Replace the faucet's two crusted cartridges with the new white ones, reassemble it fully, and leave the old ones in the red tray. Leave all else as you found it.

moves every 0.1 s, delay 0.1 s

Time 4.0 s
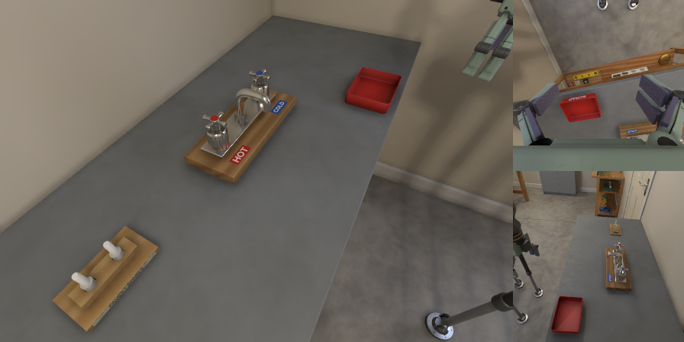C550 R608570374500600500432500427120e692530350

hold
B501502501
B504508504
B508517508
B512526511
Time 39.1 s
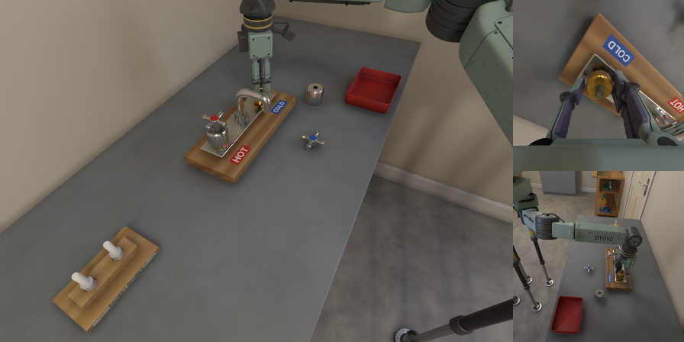C550 R499601408500600500510500401046e576537361

R501500500500500500500
R500500500500500500484
R500500500500499500500
R500500500500498500500
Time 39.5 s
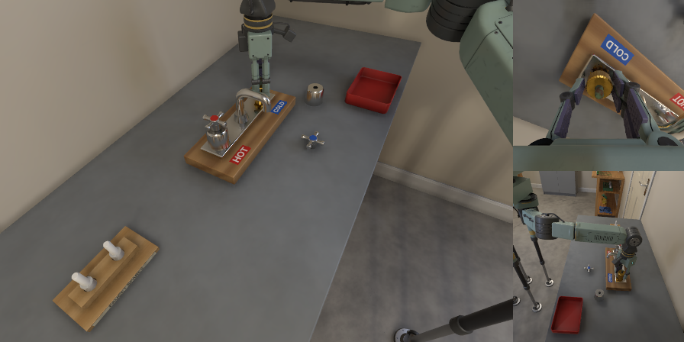C550 R499602408500600501509501400044e576537361

R500500500499496500500
R500500501500490500500
R500500501500471500500
R500499501500453500500
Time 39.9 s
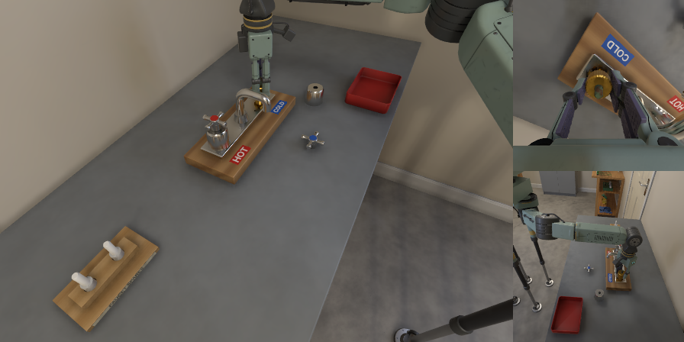C550 R499601408500600500521500402039e576538362

R500499501500443500500
R500499501500441500500
R500499501500439500500
R500499501500440500500
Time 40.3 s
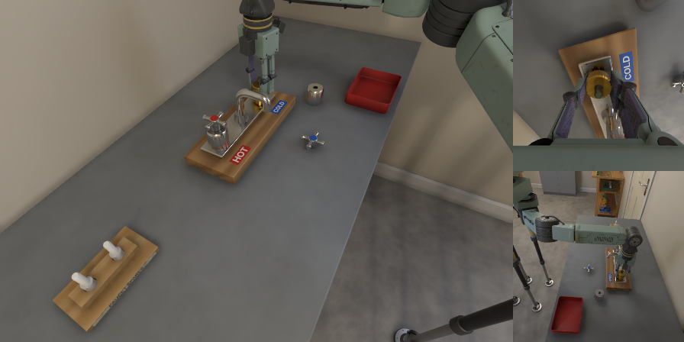C550 R499601408500600500586500448038e577541362

R500499501500441500500
R500499501500440500500
R500499501500439500500
R500499501500440501500
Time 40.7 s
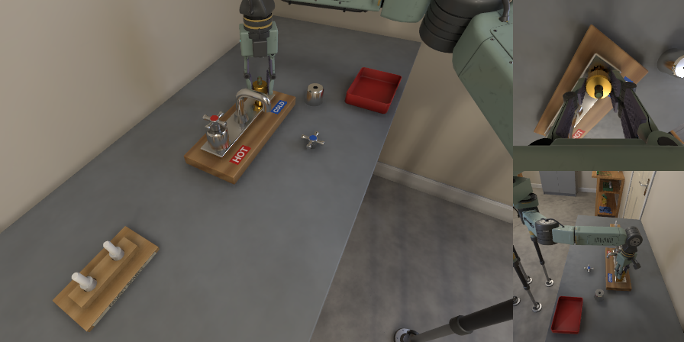C550 R499601408500600500595500531038e577543363

R500499501500441501500
R500499501500440501500
R500499501500441501500
R500499501500439501500
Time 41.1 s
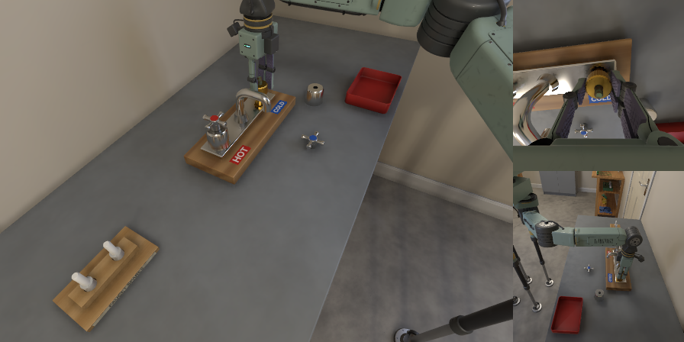C550 R499601408500600500540500592038e577545364

R500499500500441501500
R500499500500441501500
R500499500500441500500
R500499500500441500500
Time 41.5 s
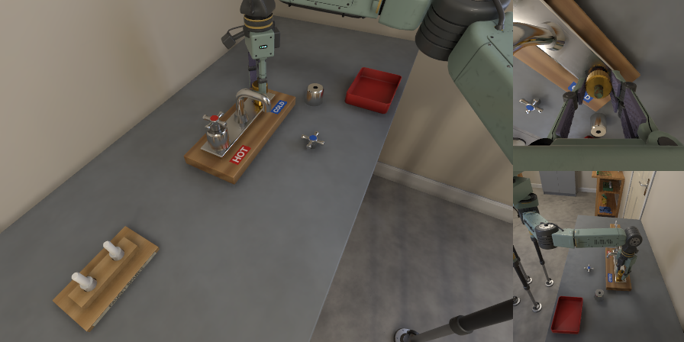C550 R499601408500600500456500590038e578547364

R500499500500441500500
R500498500500441500500
R500498500500440500500
R500498500500440500500
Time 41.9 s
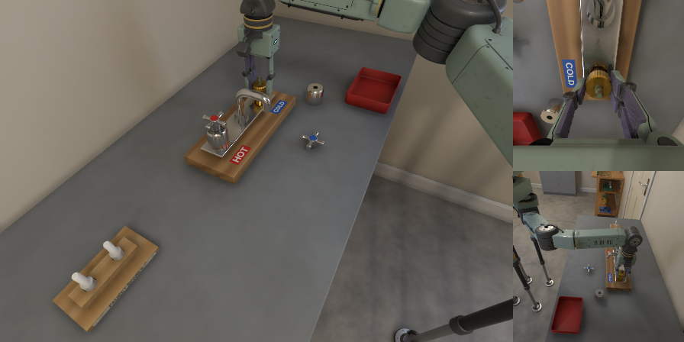C550 R499601408500600500404500527038e578549364

R500498500500440500500
R500498500500446500500
R500498500500466500500
R500498500500486500500
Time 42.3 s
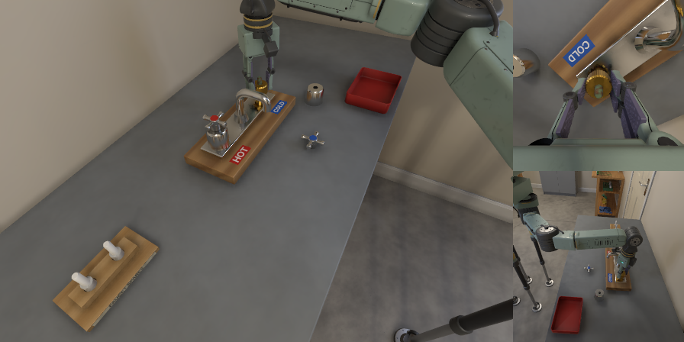C550 R499601408500600500414500449038e577550364

hold
hold
R501498500500501500510
R501498500500506500507
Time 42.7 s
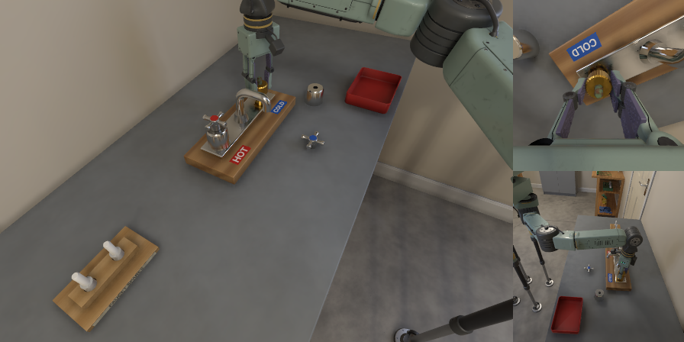C550 R499601408500600500417500445039e577550364

R500500500500525500500
R499502500500546500500
R500501499500558500500
R501501499500560500500
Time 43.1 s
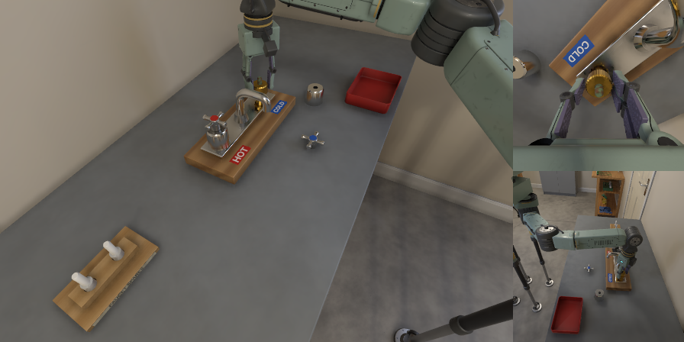C550 R499601408500600500401500487046e577549364

R501501500500559500500
R500501500500559500500
R499500500500560500500
R499500500500560500500
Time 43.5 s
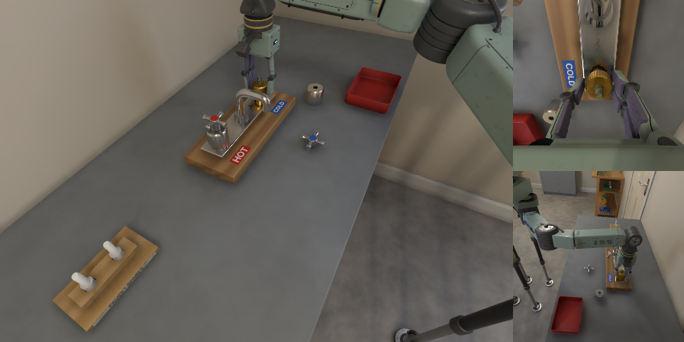C550 R499601408500600500426500567046e577547364

R500500500500559501500
R500500500500559501500
R500499500500559500500
R500500500500560500500
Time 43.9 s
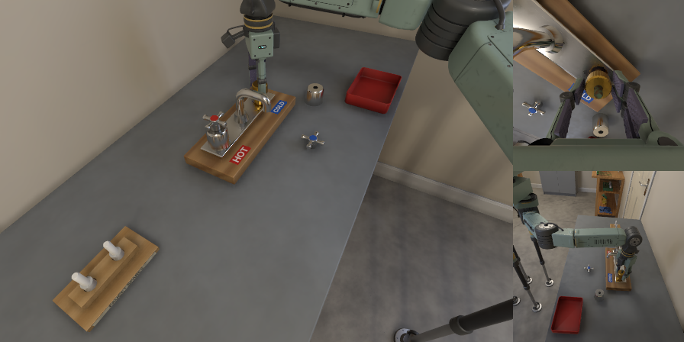C550 R499601408500600500502500600046e577546364

R500500500500560500500
R500500500499560500500
R499500500500559500500
R499500500500559500500
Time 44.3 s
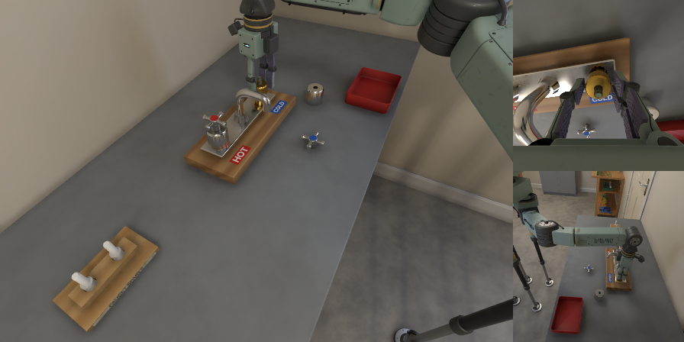C550 R499601408500600500578500562046e577544363

R500499500500559500500
R500500501500560500500
R500500500500560500500
R500500500500560500500
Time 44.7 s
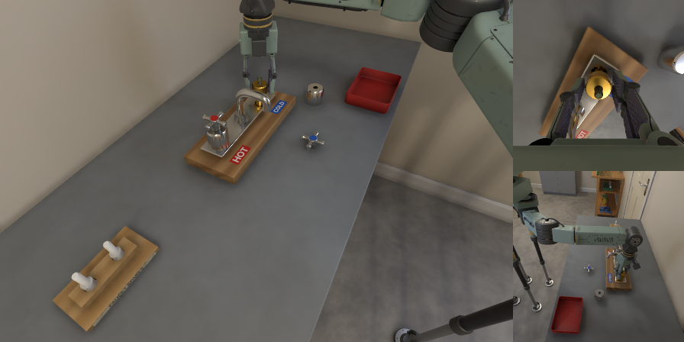C550 R499601408500600500598500482046e576541362

R500499500500559500500
R500500500500559500500
R500500500500560500500
R501500500500556500500
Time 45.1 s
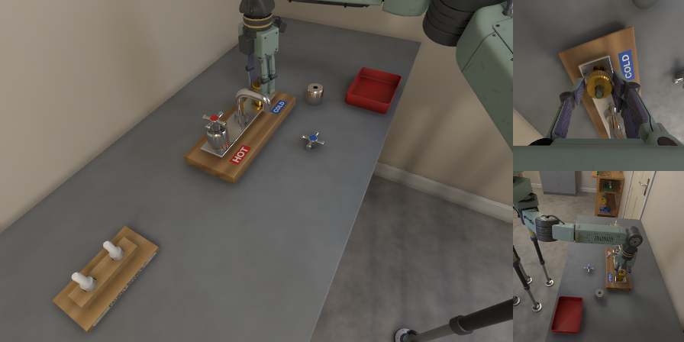C550 R499601408500600500551500414046e576538362

R500500500500536500500
R500500500500514500500
hold
hold
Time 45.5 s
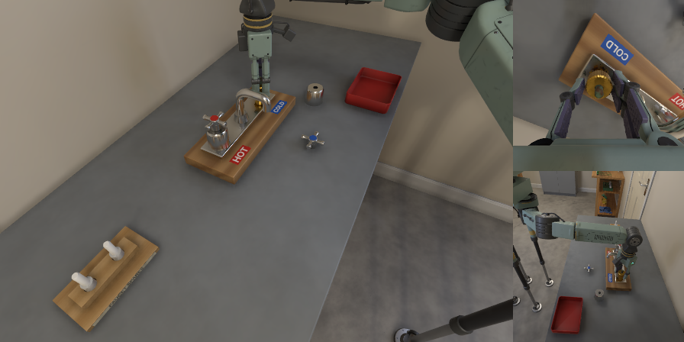C550 R499601408500600500510500400046e576537361

R501500501500499500484
R501500501500498500500
R500500500500496500500
R500500500500490500500
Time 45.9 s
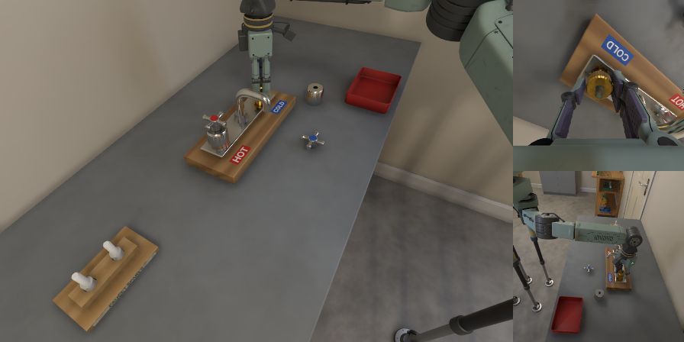C550 R499601408500600500513500401039e576537361

R500500501500472500500
R500500501500453500500
R500500501500442500500
R500500501500440500500
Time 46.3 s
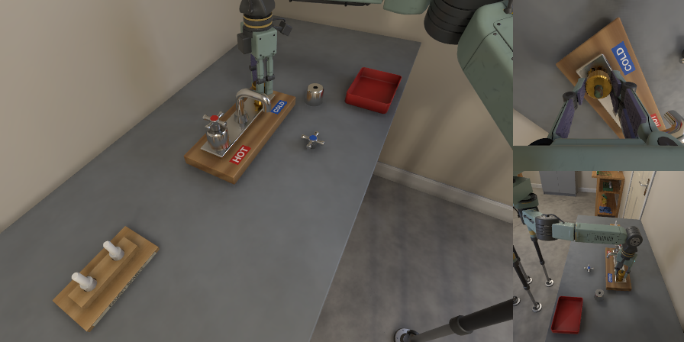C550 R499601408500600500564500423039e576539362

R500500501500440500500
R500500501500441501500
R500500501500441501500
R500500501500439500500
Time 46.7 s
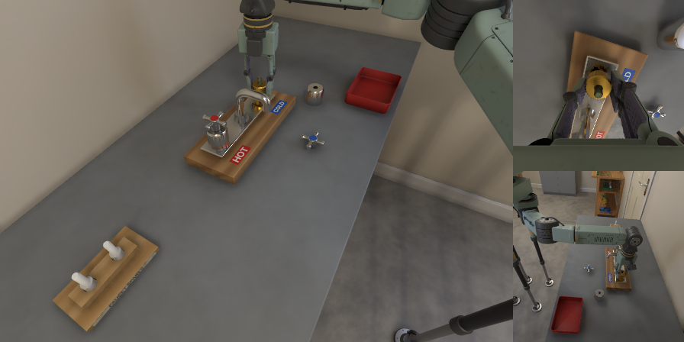C550 R499601408500600499600500498039e577542363

R500499501501440501500
R500499500501441501500
R500499500500440501500
R500499500500440500500
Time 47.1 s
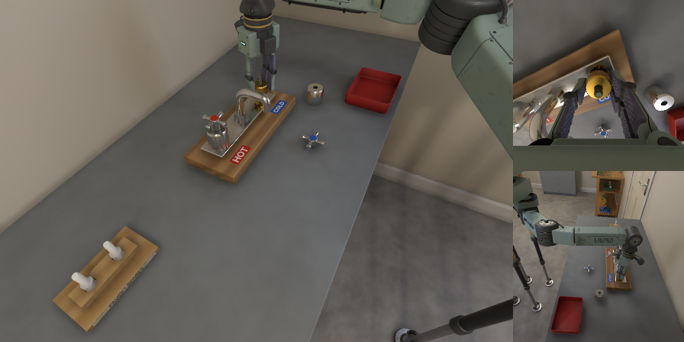C550 R499601408500600500566500575039e577544363

R500499500500441500500
R500499500500440500500
R500499500500440500500
R500499500500440500500
